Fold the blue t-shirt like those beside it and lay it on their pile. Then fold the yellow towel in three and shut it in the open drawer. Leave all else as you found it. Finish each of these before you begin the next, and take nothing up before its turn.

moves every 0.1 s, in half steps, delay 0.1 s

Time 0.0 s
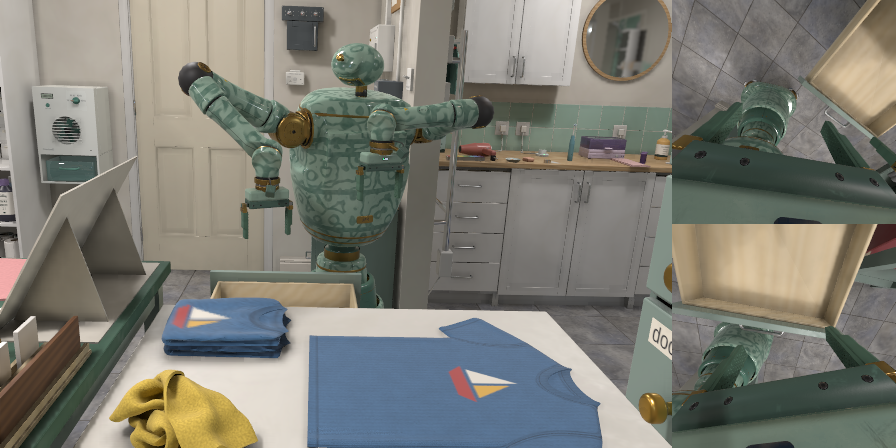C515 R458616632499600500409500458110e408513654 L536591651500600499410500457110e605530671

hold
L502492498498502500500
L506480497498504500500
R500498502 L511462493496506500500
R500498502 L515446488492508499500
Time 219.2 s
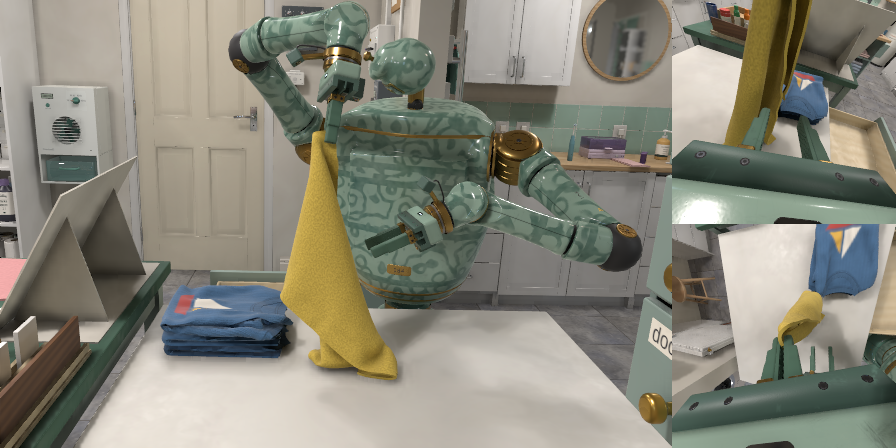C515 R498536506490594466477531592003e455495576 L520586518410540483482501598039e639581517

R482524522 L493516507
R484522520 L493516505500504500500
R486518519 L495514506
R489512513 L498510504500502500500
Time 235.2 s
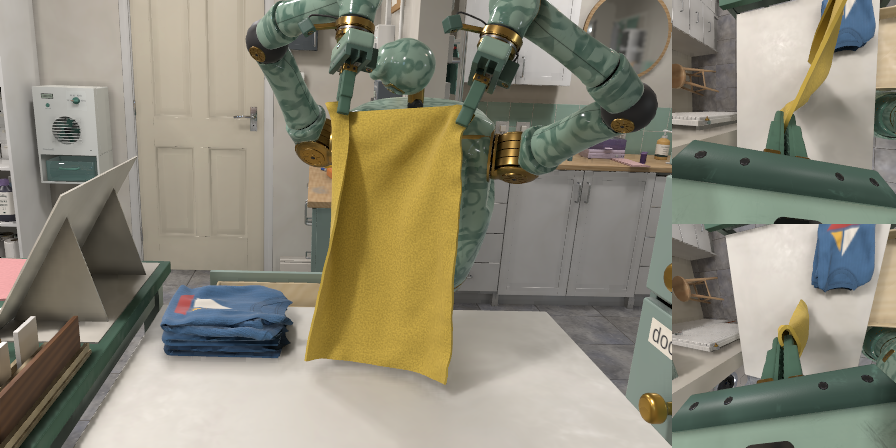C515 R504522504490594466477531592003e464489576 L553522488460588474516535592003e633514515

hold
hold
hold
hold
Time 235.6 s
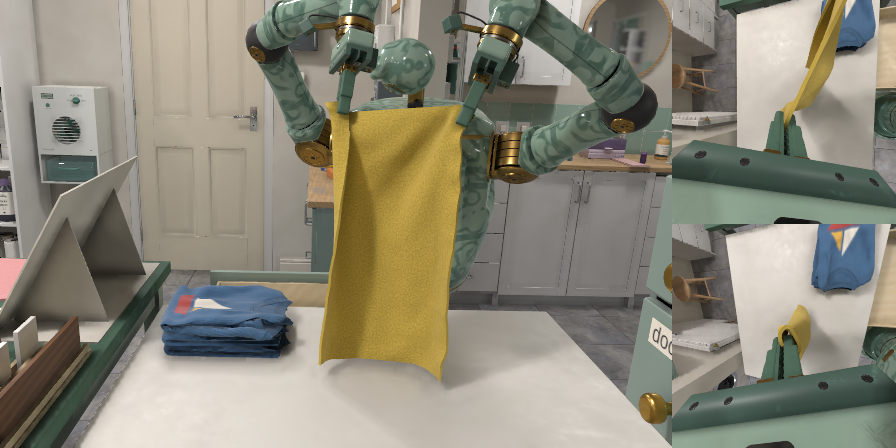C515 R504522504490594467477531592003e464489576 L553522488460588474516535592003e633514515

hold
hold
hold
hold
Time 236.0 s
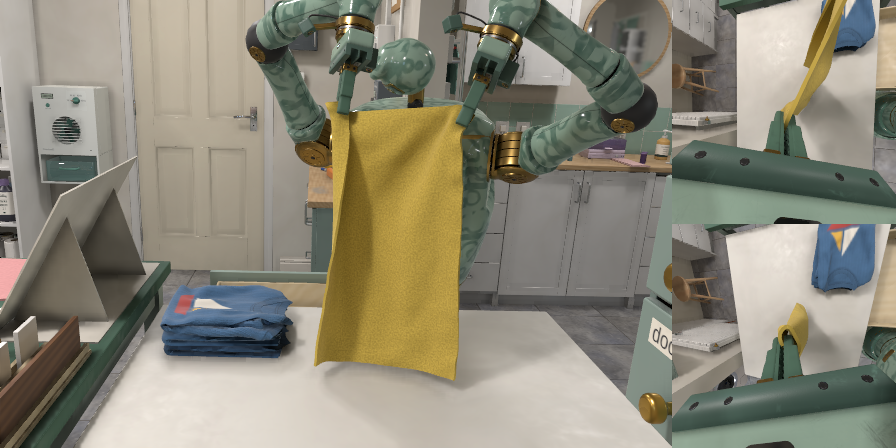C515 R504522504490594467477531592003e464489576 L553522488460588474516535592003e633514515

hold
hold
hold
hold
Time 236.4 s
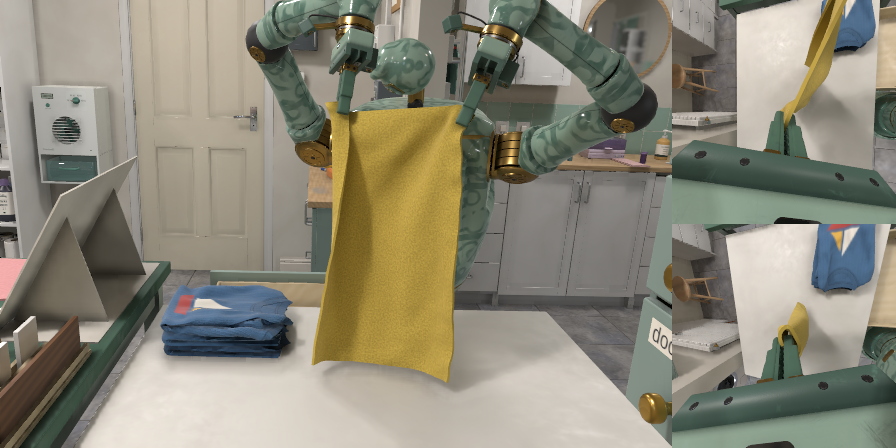C515 R504522504490594466477531592003e464489576 L553522488460588474516535592003e633514515

hold
hold
hold
hold
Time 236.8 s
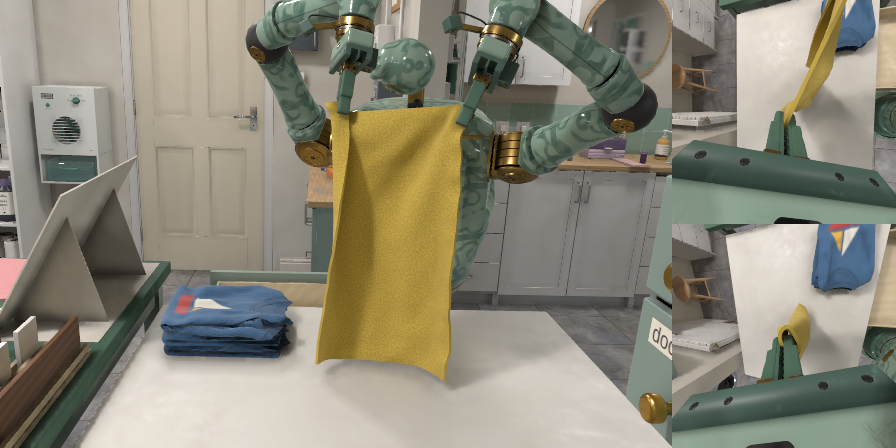C515 R504522504490594467477531592003e464489576 L553522488460588474516535592003e633514515

hold
hold
hold
hold
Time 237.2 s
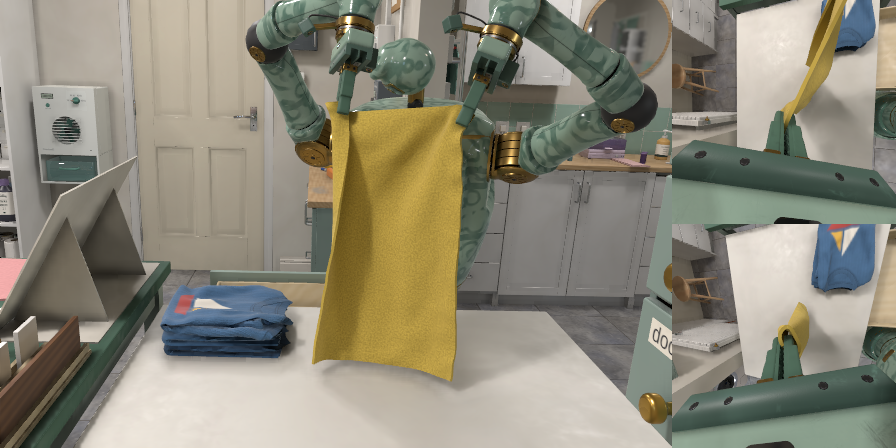C515 R504522504490594467477531592003e464489576 L553522488460588474516535592003e633514515

hold
hold
hold
hold
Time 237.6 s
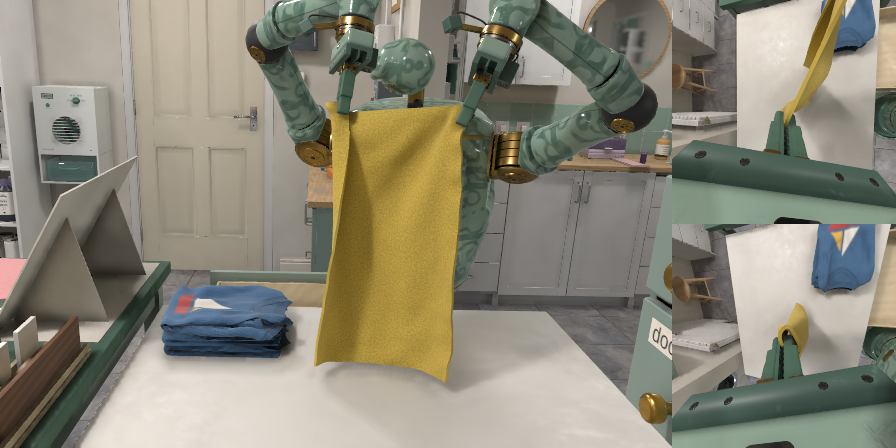C515 R504522504490594466477531592003e464489576 L553522488460588474516535592003e633514515

hold
hold
hold
hold
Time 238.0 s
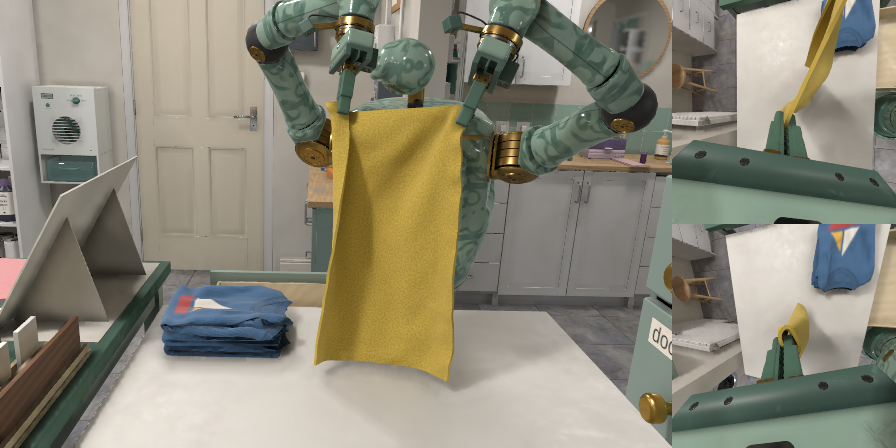C515 R504522504490594467477531592003e464489576 L553522488460588474516535592003e633514515

hold
hold
hold
hold
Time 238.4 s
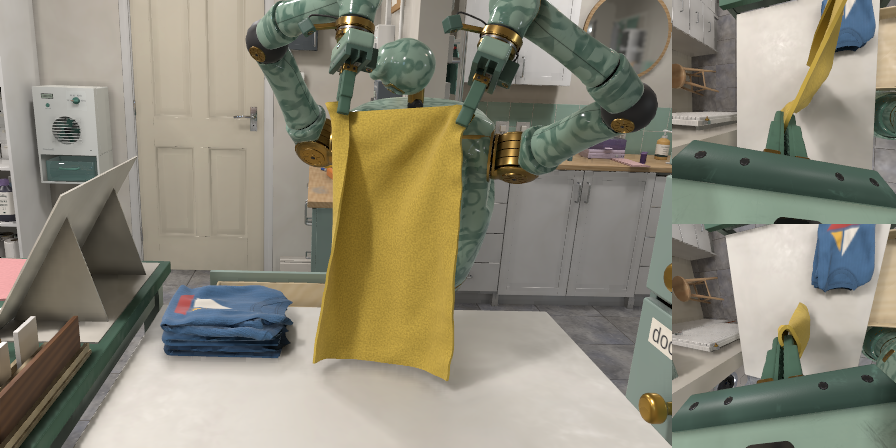C515 R504522504490594467477531592003e464489576 L553522488460588474516535592003e633514515

hold
hold
hold
hold
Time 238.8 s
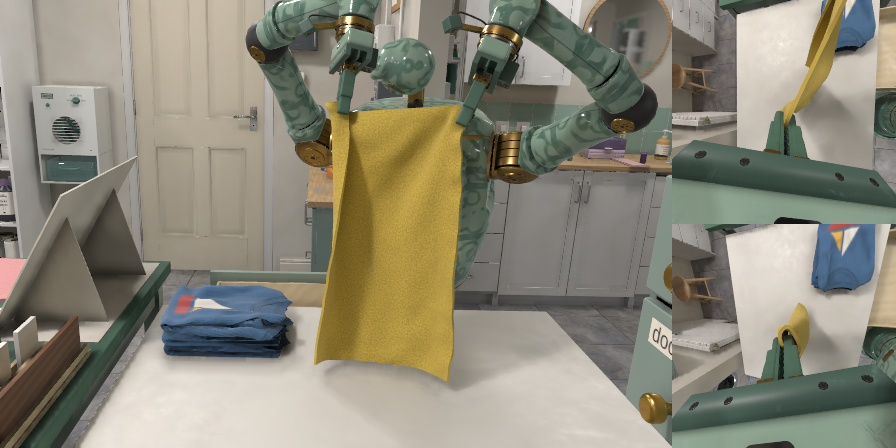C515 R504522504490594467477531592003e464489576 L553522488460588474516535592003e633514515

hold
hold
hold
hold
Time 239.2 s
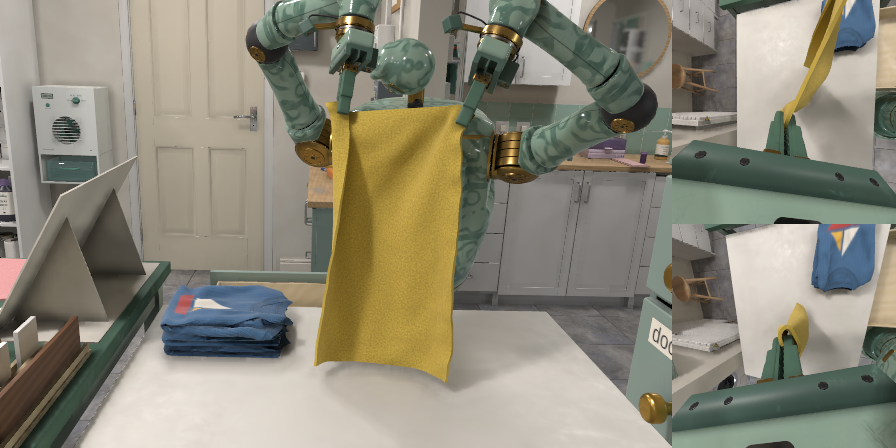C515 R504522504490594467477531592003e464489576 L553522488460588474516535592003e633514515

hold
hold
hold
hold
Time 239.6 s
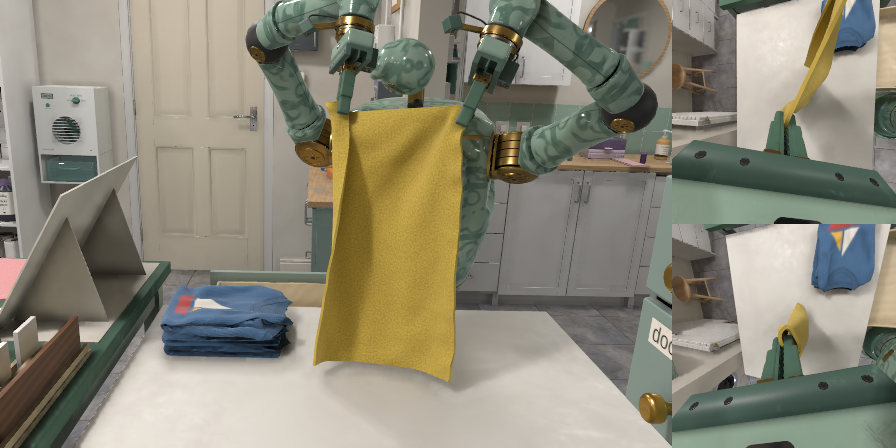C515 R504522504490594467477531592003e464489576 L553522488460588474516535592003e633514515

hold
hold
hold
hold
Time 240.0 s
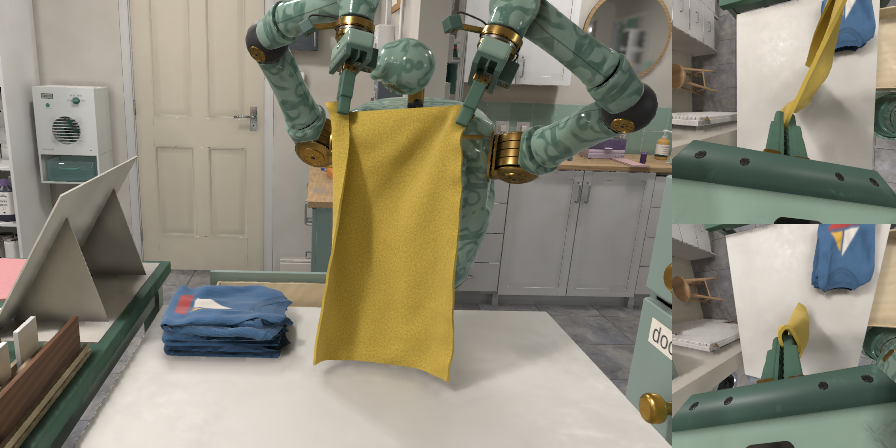C515 R504522504490594467477531592003e464489576 L553522488460588474516535592003e633514515

hold
hold
R499498494498500500500 L499498494496500502500
R496496483496500502500 L496496483494500501500
R493496471492500503500 L493496471492500501500
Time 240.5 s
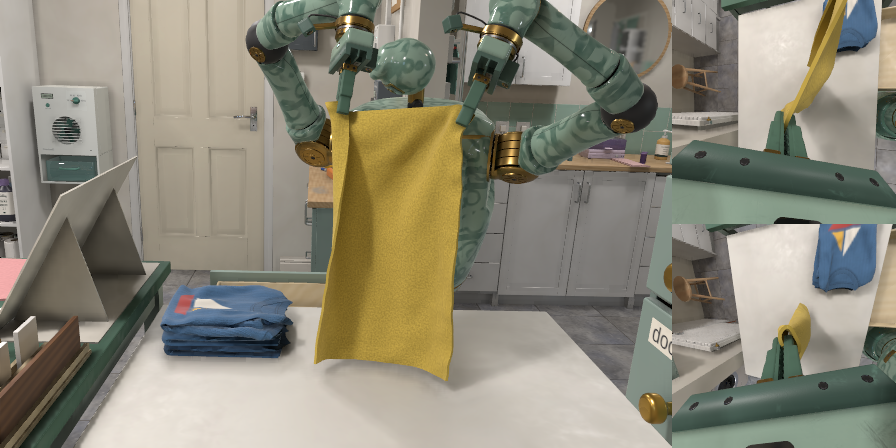C515 R503522503490593466477531592003e464490576 L553522487460587472516537592003e633514515

R492496463490502503500 L492496461490500501500
R491494455487502505500 L491496453486500503500
R489492447485500505500 L489494447483500504500
R490492445483500504500 L488494444483500504500
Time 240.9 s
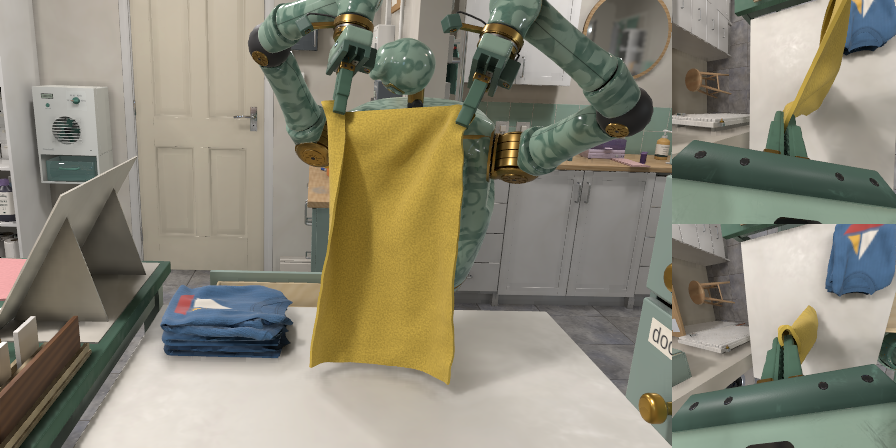C515 R501521494487590459477537590003e466491572 L551521478459585466516544589003e631516513

R488494444483502506500 L488492444483500504500
R488492444483502506500 L488494444484500502500
R490492445483500506500 L488492444483500504500
R490492445481500504500 L488494444481500504500
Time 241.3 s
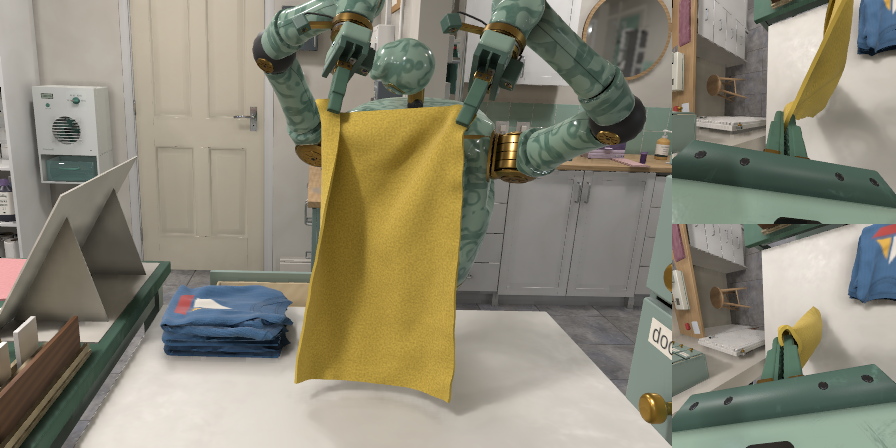C515 R499520482483585450476545586003e469494567 L548520466458580457515553583003e627519510

R488494442481500504500 L486494444481500504500
R488494444481500506500 L486496444481500504500
R488496444481500506500 L486498444481500504500
R488496444481500506500 L486498444479498504500
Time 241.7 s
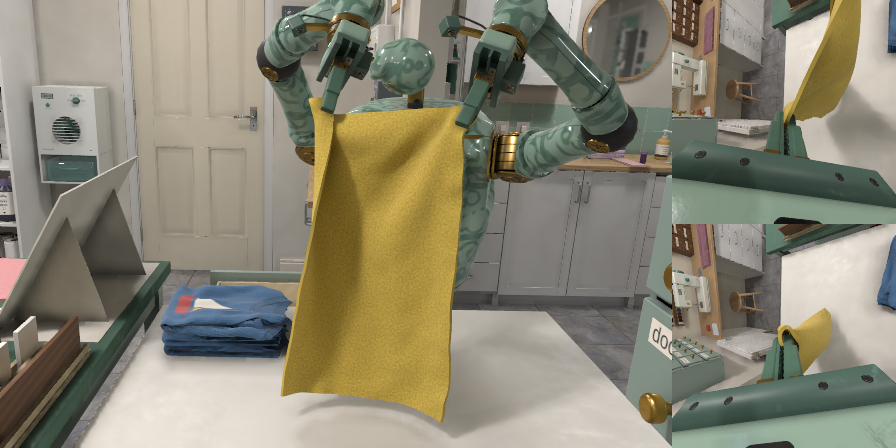C515 R496520470480578441475554580003e472498563 L545519454456573448514563576003e622522508

R488496442479500506500 L486498444479498504500
R488498442479498506500 L486498444479500504500
R488498444479498506500 L486498444479500506500
R488498444481500506500 L485500446479500506500
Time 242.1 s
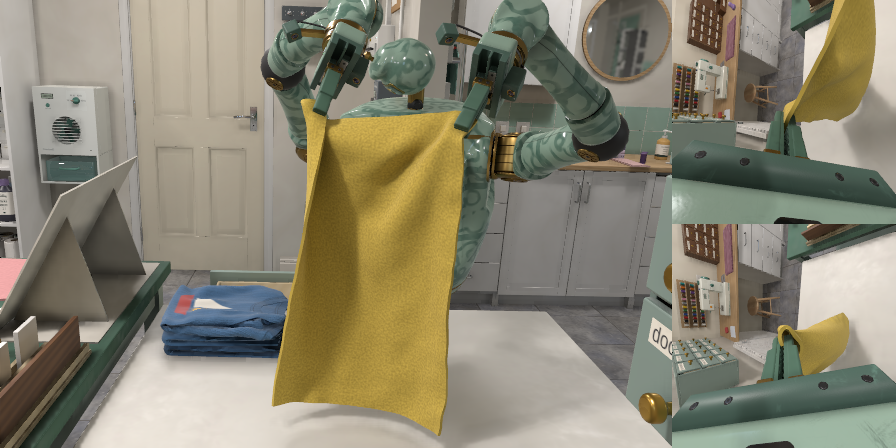C515 R493520458477569431472563573003e474502558 L543519442454565439512573567003e618526506

R488498444479500506500 L485500446479500506500e488512495
R489500449479498506500 L487500450479500504500e492514497
R490504457479498508500 L488504459479500504500
R493522471487500505500 L491522473
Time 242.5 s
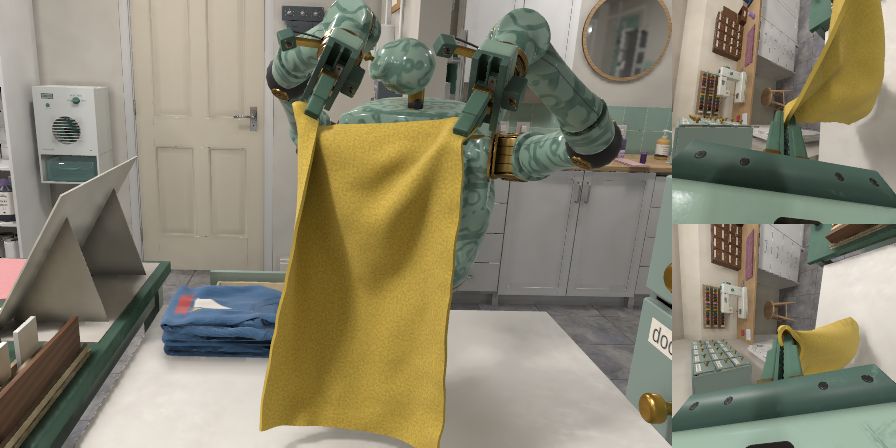C515 R491520447474558423469571564003e478507554 L540520430453554431510582557003e615529505

R497536486498500500500 L497538486498500502500
R502548502504500496500 L502546502504500500500
R505550515506500497500 L504550517506500499500
R507548527510500497500 L509548527510500497500
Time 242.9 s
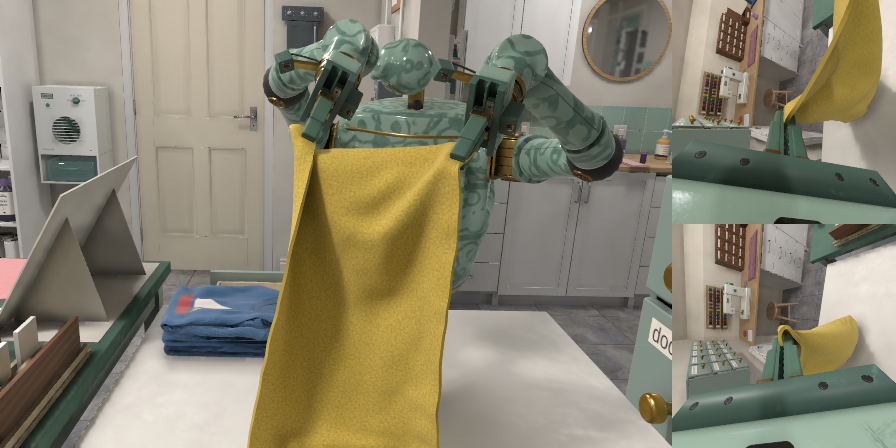C515 R490529445474557422469571563003e476511552 L539528428452553430510582556003e616535503

R511548533513500495500 L513546533514500497500
R512544537515500495500e481494508 L514544538516500498500
R512544539515500495500e481492512 L512544539514500497500
R512542541515500495500 L512540539514500497500
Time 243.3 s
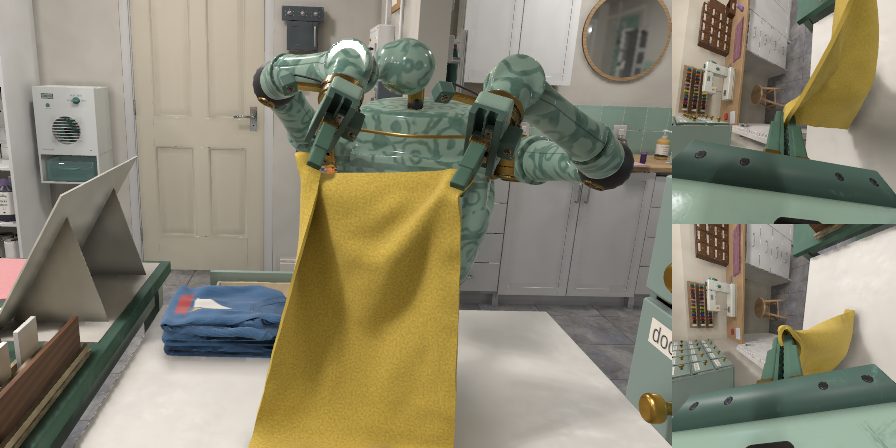C515 R493538451476564427471567569003e471511554 L542538435454560435511577563003e621538504

R512542539515500495500 L514542540515500495500
R512540539515500495500 L514542540515502495500
R514542540515500495500 L514542542514502497500
R514542540515500495500 L512540541516500498500
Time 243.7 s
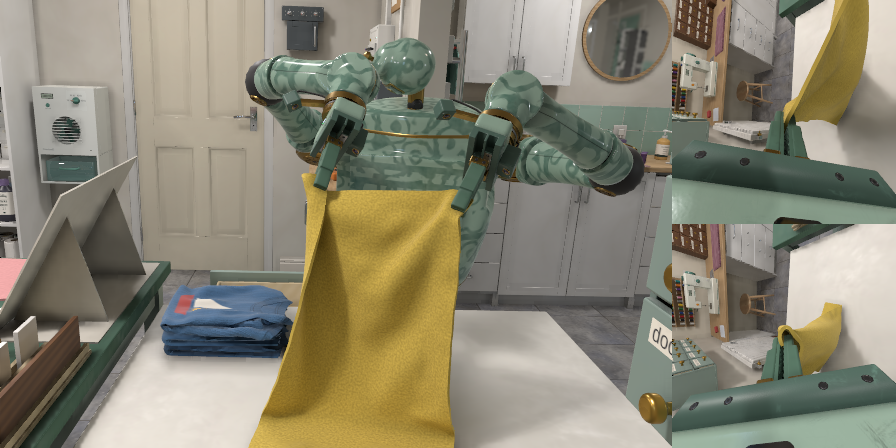C515 R495548460478572434473561575003e467510556 L544547443455567441513570570003e627541505

R512542539515500495500 L514540540516500498500
R512542539515500495500 L514540540514500497500
R512542541515502495500 L514540542514500497500
R514540542515502495500 L514540542515500495500
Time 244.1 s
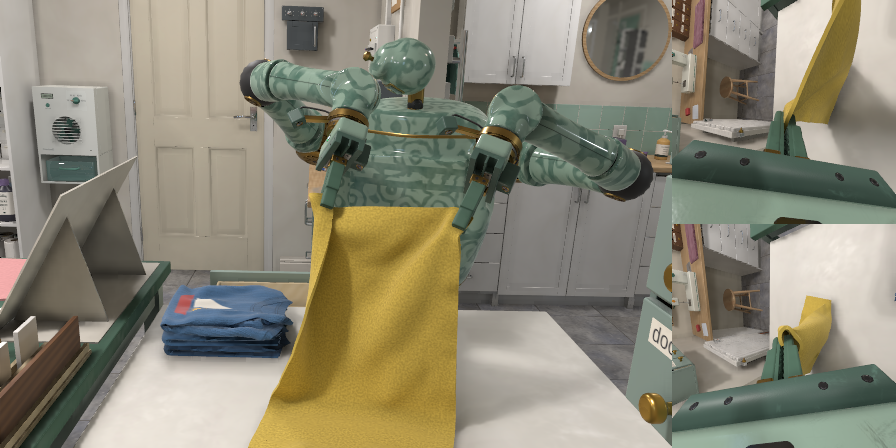C515 R498557468481579441475554580003e464511557 L547556451456573448513563577003e632543506

R514540542515500495500 L514540540515500495500
R512540539515500495500 L514540540514500497500
R512540539515500495500 L514540542516502498500
R512536537513500495500 L512536537514502497500
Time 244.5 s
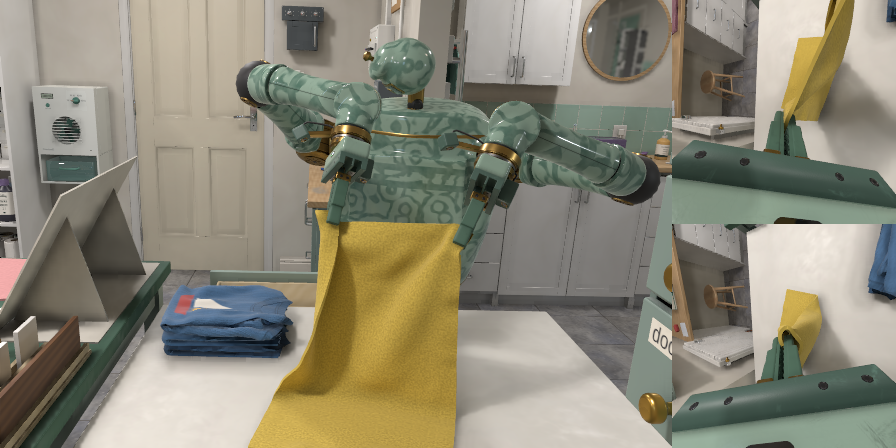C515 R501565476483585449476546585003e462511557 L550565459457579456514554583003e636546508

R511532533510500497500 L511530531512500497500
R507524525508500497500 L507524525508500499500
R504516517506500499500 L506516519506500499500
R503508510
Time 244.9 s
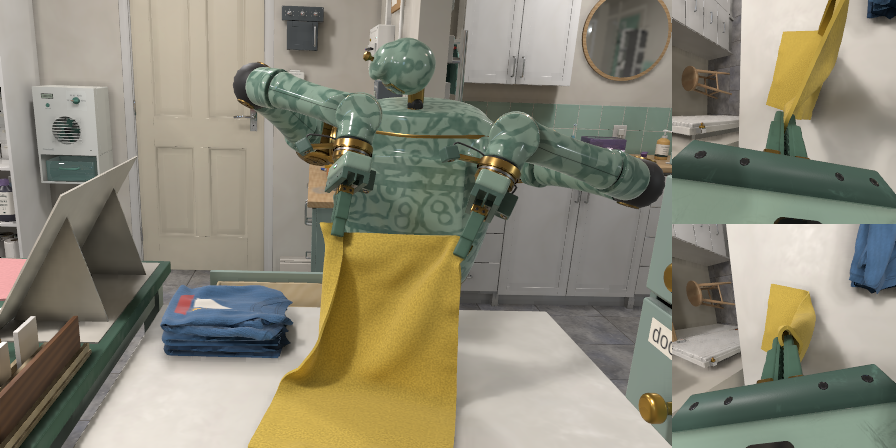C515 R503572482486588455477541588003e460512557 L552572466458583462515547587003e640548509

R502502504502500500500
hold
hold
hold
